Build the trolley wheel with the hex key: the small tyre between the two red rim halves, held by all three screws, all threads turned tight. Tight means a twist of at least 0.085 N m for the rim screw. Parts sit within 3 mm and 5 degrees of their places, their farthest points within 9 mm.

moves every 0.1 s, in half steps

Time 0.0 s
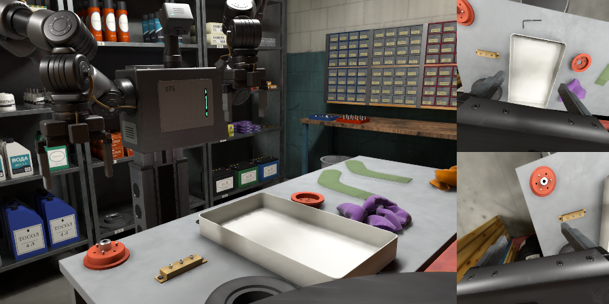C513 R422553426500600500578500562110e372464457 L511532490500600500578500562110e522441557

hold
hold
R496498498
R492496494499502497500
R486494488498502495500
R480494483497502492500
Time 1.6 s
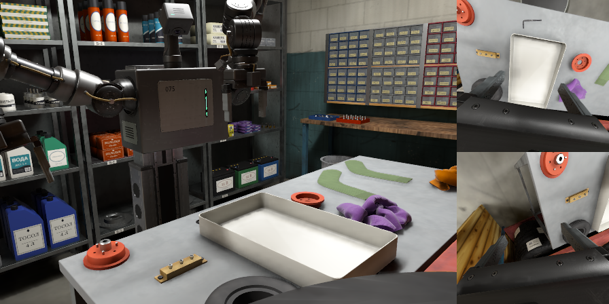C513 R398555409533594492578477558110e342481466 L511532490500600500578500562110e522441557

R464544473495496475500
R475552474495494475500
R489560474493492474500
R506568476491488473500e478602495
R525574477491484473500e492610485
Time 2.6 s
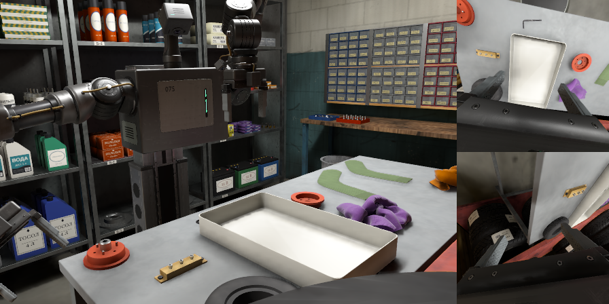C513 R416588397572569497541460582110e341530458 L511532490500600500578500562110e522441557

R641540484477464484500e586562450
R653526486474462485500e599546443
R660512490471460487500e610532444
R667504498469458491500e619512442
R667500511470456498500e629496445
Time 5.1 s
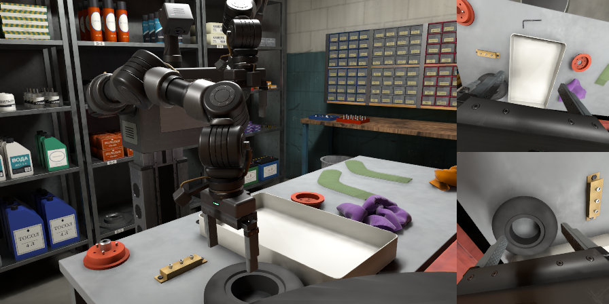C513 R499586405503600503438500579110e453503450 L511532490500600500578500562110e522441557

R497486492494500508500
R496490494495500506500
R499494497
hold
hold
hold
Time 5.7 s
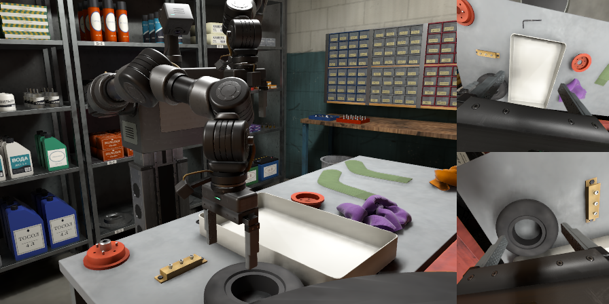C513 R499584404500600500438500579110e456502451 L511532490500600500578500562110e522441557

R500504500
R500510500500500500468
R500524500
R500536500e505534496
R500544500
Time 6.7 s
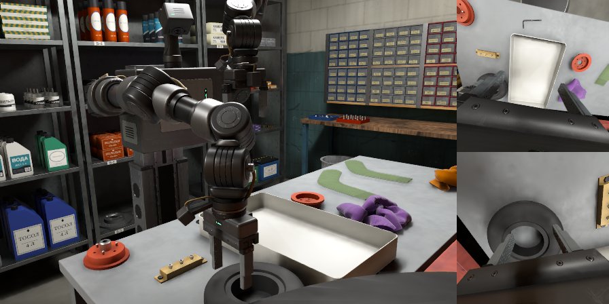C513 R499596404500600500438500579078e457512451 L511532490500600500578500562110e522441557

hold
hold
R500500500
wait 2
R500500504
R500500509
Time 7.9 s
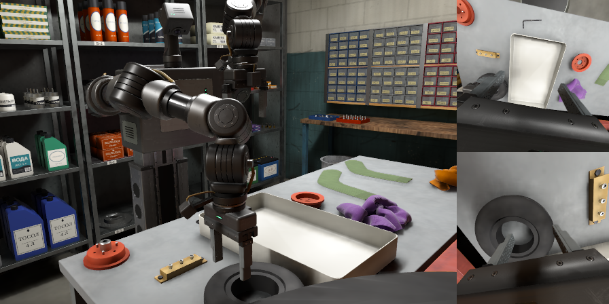C513 R499596412500600500438500579078e450509447 L511532490500600500578500562110e522440556

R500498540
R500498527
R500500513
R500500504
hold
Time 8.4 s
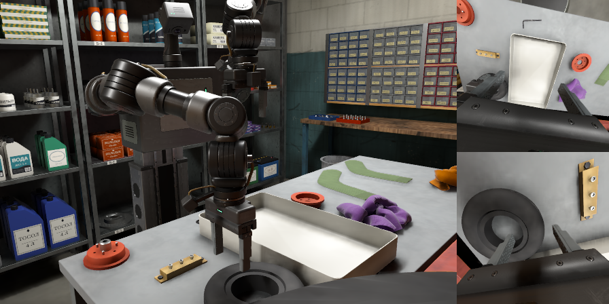C513 R499596418500600500438500579078e447507445 L511532490500600500578500562110e522440556

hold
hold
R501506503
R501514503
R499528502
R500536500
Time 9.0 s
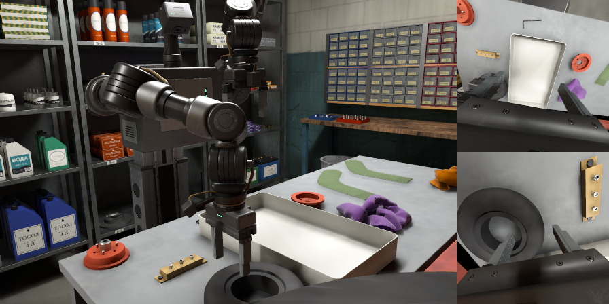C513 R499600419500600500438500579078e447509445 L511532490500600500578500562110e522440556

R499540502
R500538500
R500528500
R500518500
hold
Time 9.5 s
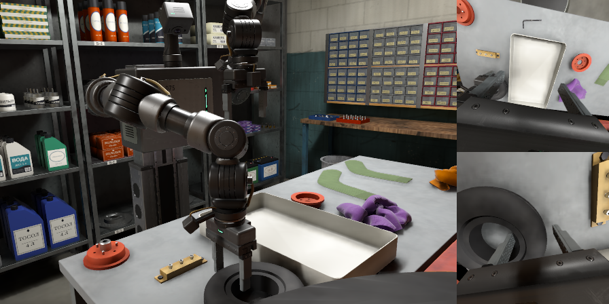C513 R499607419500600500438500579078e448515445 L511532490500600500578500562110e522440556

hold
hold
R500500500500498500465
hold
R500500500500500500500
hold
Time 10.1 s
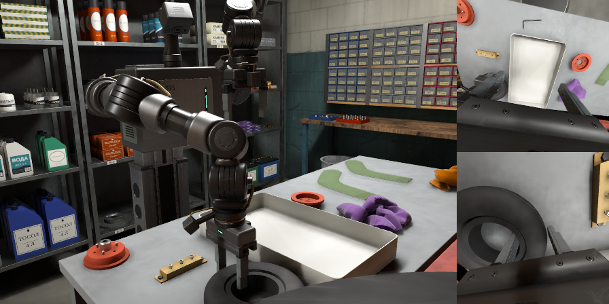C513 R499607419500600500438500578054e448515445 L511532490500600500578500562110e522440556

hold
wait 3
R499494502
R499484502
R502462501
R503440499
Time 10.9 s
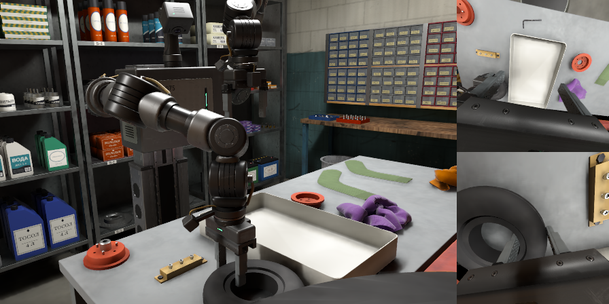C513 R499605419499600501438499578053e448513445 L511532490500600500578500562110e522440556

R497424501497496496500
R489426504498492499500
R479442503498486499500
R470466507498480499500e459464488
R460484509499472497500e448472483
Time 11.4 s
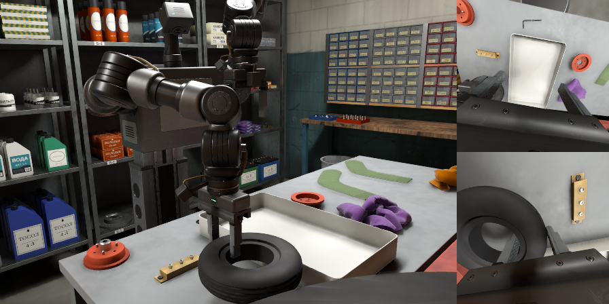C513 R495590420500600500431500572053e441502443 L511532490500600500578500562110e522441556

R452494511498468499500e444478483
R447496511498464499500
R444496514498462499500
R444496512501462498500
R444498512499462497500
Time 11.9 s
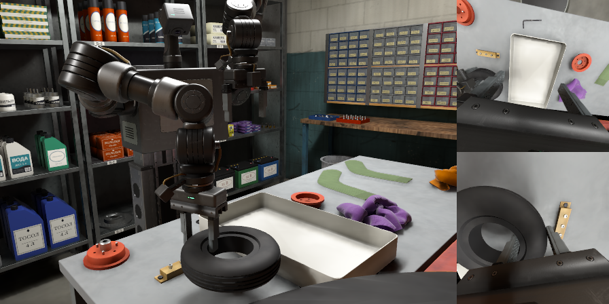C513 R482590423500600500411500546053e427498439 L511532490500600500578500562110e522441557

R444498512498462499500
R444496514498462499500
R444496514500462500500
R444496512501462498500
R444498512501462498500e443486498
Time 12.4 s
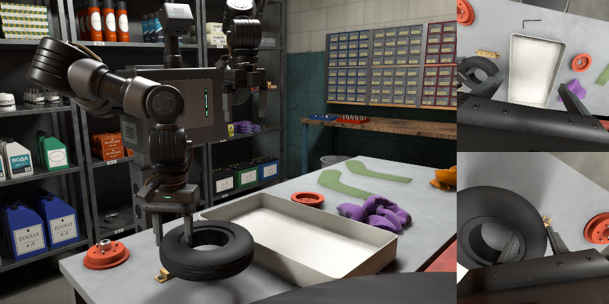C513 R467590426499600500401499513053e413495437 L511532490500600500578500562110e522441557

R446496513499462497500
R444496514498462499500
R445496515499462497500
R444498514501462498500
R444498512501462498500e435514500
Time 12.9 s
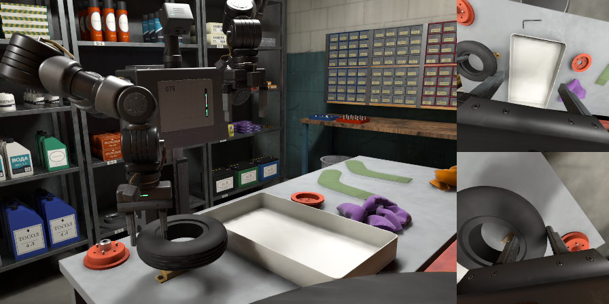C513 R453590429500600500402500478053e399493437 L511532490500600500578500562110e522441557

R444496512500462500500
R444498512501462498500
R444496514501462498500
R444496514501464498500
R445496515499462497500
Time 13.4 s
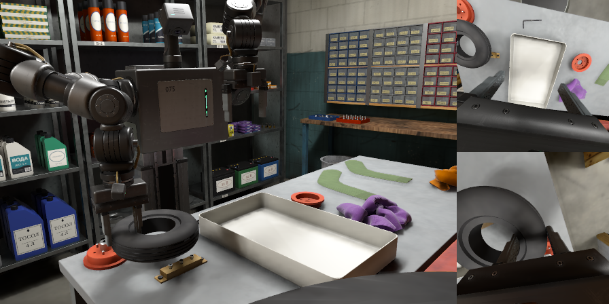C513 R439590432500600500416499446053e384495439 L511532490500600500578500562110e522441557

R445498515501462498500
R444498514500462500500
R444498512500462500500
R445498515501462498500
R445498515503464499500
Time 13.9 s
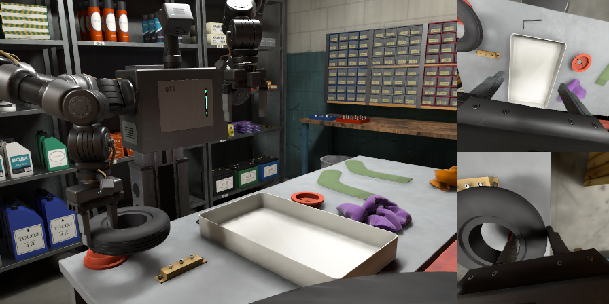C513 R424590435500600499439499421053e369498443 L511532490500600500578500562110e522441557

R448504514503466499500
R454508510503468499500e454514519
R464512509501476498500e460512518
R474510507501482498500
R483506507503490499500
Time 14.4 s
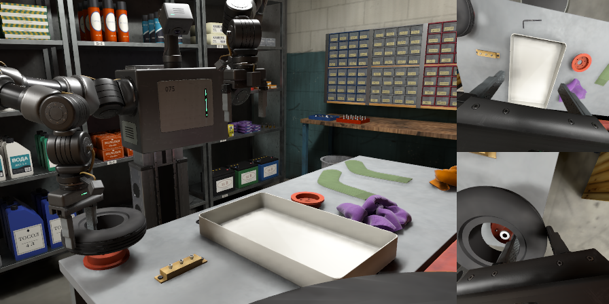C513 R414593438500600499461499408053e358502447 L511532490500600500578500562110e522441557

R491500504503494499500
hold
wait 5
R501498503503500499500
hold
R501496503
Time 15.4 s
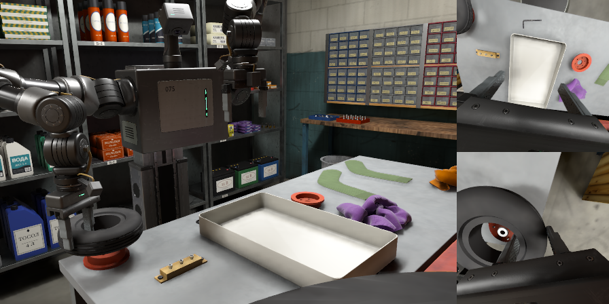C513 R412593438500600500463500407053e357502448 L511532490500600500578500562110e522441557

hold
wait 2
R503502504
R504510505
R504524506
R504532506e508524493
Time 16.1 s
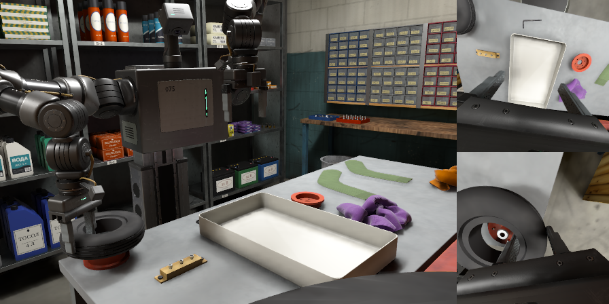C513 R413597439500600500463500407053e358503447 L511532490500600500578500562110e522441557

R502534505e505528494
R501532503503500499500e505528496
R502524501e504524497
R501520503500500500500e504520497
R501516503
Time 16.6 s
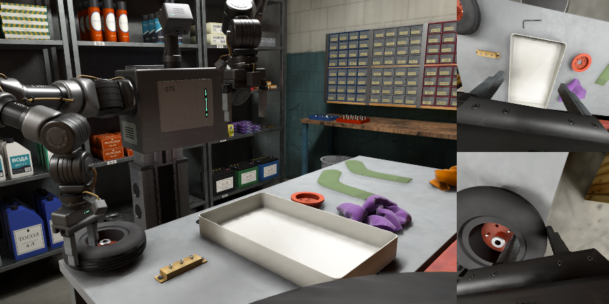C513 R413604439500600500463500407053e359509445 L511532490500600500578500562110e522441557

R499518502
R500522500497500501500
R500524500495500502500
R497520501
R497514501495502502500
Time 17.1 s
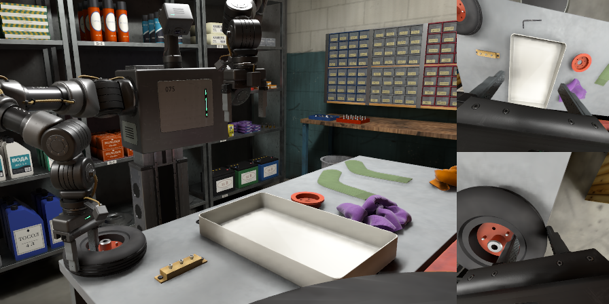C513 R413607439500600500464500407053e360511445 L511532490500600500578500562110e522441557

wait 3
R499506502
R499504502497500501500
R499500502500500500500
R499500502500500500511
hold
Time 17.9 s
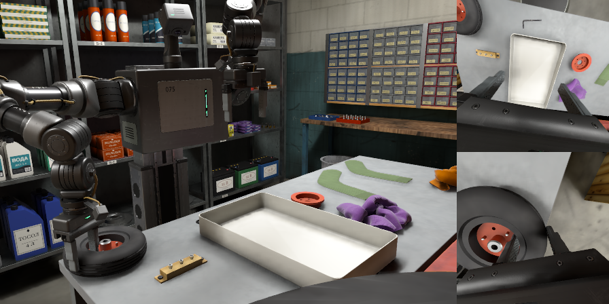C513 R413607439500600499463499407053e360511445 L511532490500600500578500562110e522441557

hold
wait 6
R498500499
hold
hold
R500494500
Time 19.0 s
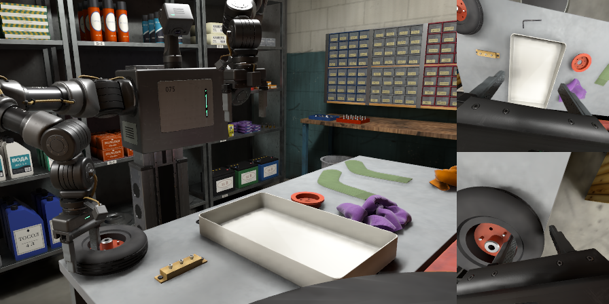C513 R413607439500600500463500407065e359511445 L511532490500600500578500562110e522441557

R501486498
R502468496
R505450496
R514436487
R522432475
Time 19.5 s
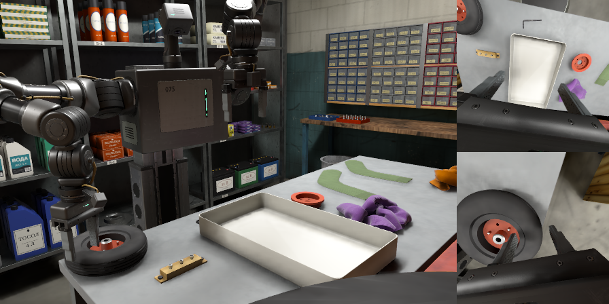C513 R414598438500600499463499407064e358508446 L511532490500600500578500562110e522441557

R528446467
R529464465
R523484473e525480490
R514494482
hold
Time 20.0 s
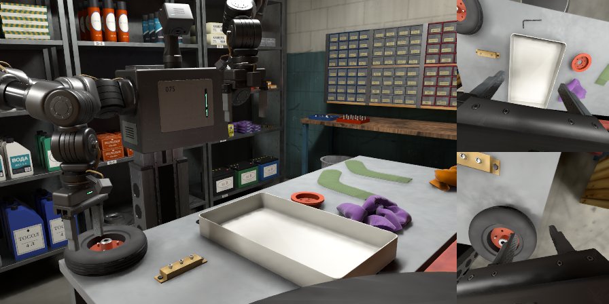C513 R420590431500600500463499407064e364502444 L511532490500600500578500562110e522441557

hold
hold
hold
B500500501
B498500508
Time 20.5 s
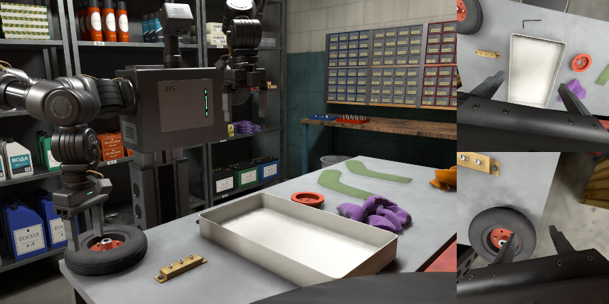C513 R420590430500600499463499407064e364502444 L511532490500600500578500562110e522441557

B495500521
R504500502 B490500537
R505498503 L503498506 B487499551
B484499562
B482499569
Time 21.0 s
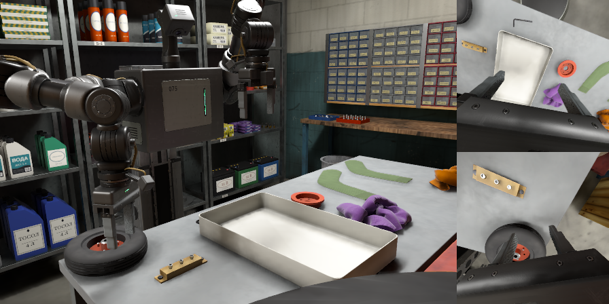C513 R442590433500600499479499402064e382502438 L522532508500600500567500574110e521441572

R502500501 L502500501 B480499575
R500500500 B480499577
B481499575
B482499569
B484499561
